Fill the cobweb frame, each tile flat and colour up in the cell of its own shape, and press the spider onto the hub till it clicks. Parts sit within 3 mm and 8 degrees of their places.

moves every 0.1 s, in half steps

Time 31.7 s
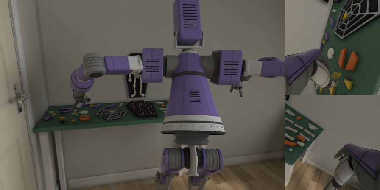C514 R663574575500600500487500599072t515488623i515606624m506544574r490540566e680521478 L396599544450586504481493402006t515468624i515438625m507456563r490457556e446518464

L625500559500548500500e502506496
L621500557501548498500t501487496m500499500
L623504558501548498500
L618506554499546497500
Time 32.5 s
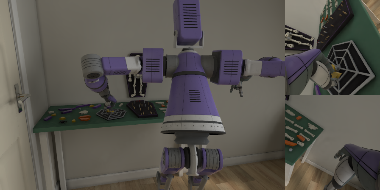C514 R663574575500600500487500599072t515488623i515606624m506544574r490540566e680520478 L440602566461587531429493430007t515468624i516437625m507455563r490457556e441520472

L509506504m500501501r500500501
L502502501
Lm500501502
hold
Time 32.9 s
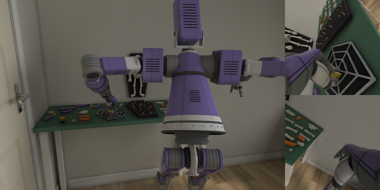C514 R663574575500600500487500599072t515488623i515606624m506544574r490540566e680520478 L441603566461586532428493431007t515469624i515438625m507456564r490457557e440520473

L500502500
L498510499498500499500
L496518500
L496520500
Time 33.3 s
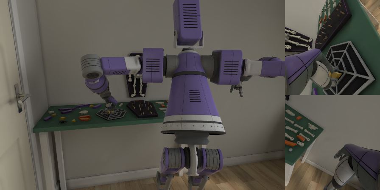C514 R663574575500600500487500599072t515488623i515606624m506544574r490540566e680520478 L441605566462587531428493431007t515469624i515438625m507456565r490457557e440520475

L498518499t501495499i501504499
Lt500498500i500501500
L498504499501500498500t500500499i500499500e502506496
L495498498507500490500t500501500i499498500e513532475
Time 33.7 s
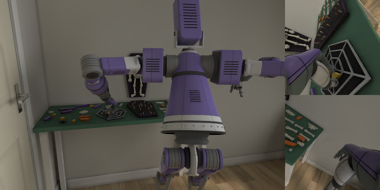C514 R663574575500600500487500599072t515488623i515606624m506544574r490540566e680521478 L441607566462587532428493431008t515470625i515438625m507456565r490457557e439521475

L495492498517500481500t501501500i500497500
L500490500524500476500
L506492505528500471500t500501500
L511494509524502476500m500501503r500502504
